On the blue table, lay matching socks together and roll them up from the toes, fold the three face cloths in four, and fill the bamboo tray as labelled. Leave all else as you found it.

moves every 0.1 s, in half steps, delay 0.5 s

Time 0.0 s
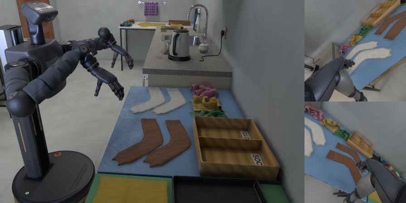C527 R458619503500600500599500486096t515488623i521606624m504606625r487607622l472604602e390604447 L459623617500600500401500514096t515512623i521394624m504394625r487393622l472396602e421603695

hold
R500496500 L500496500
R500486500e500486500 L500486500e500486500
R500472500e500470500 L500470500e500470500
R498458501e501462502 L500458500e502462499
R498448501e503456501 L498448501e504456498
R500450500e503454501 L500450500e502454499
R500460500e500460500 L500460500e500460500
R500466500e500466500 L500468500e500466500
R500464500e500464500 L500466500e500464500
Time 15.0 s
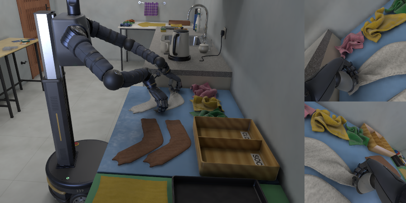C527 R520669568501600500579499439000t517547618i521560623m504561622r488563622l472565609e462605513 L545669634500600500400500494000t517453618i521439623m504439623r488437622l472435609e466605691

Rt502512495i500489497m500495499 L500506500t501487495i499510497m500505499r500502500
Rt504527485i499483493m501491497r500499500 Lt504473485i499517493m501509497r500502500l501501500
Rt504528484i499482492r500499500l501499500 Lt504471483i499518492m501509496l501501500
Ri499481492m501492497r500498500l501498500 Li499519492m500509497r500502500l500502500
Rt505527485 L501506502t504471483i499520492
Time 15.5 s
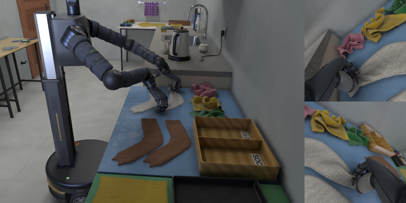C527 R520669568501600500579499439001t516543621i521558624m504559624r488557622l472559609e462605513 L545669634500600500400500494002t516458621i521442624m504441624r488443622l472441609e466605691

Rt504526485i497481492m500491497r500498500l500498500 Li500521491m500509497r500502500l500502500
Rt504526484m500490496r500498500l500498500 Lt506470483i502522491m501509496r500502500l500502500
Rt504526484r500497500l500497500 Li502523491m501510496r500502500l500502500
Rt505526484i491486494m500489496 Lt505470482r500502500l500502500
Li498524489l500502500
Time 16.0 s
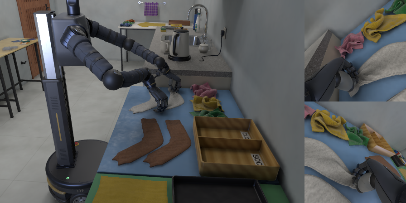C527 R520669568501600500579499439000t516547620i526555623m505557624r488555622l473557609e462605513 L545669634500600500400500494000t514456621i517441624m503445624r488445622l472443609e466605691

Rt505526484i493484493 Lt503470482i496524489m501510496r500502500l500502500
Ri499481491
R499498498t508526484i499480490m502488495r500499500l500499500 L500500500
R499488498t507526484i494483491m501487495 L498490501i498526489m501510495r500501500l500501500
R497474499t507526484i496482491 L496476502t504470481i498526488r500501500
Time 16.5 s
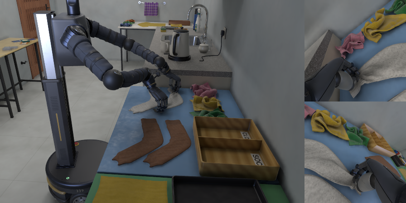C527 R520669568501600500579499439000t512549619i519554624m503557624r488552622l473554609e462605513 L545669634501600500400500494000t518454621i524442626m504446624r488448622l472446610e466605691

R494462501i498480490 L494464501t504469481m501511495l500501500
R487460502r500499500l500499500 L489462501i498526488r500501500l501501500
R485464501t509526484 L487466502t504475484i497523489r500502500l501502500
R485468501 L485470501
R480472501 L480472501
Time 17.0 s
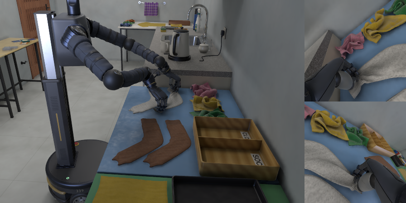C527 R519665568500600500579500439000t511550619i521554624m502558626r488551622l473553609e462604512 L544665634500600500400500494000t517449619i522445625m504449623r488450622l472448610e466604692

R471474501 L472472503i497524488
R467474501i498479490 L466474504
R463480503m503486494 L463480503e496490527
R462488504t509527484e495494491 L462486501
R463494503r500499500 L463494503
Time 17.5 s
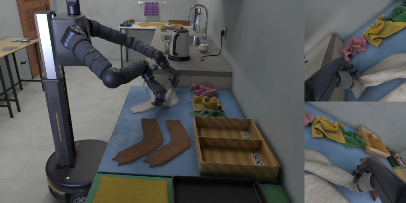C527 R515657568500600500579500439000t511550619i521554624m502558626r488550622l473552609e461601510 L541657634500600500400500494000t516447619i522444626m504451623r488452622l473450610e466601697

R465498502m501485492l500499500 L463500503
R461504502t509527483i498478489 L462504504
R461504502 L462504504
R470504502t509527483 L468504503
R479504502 L478504500
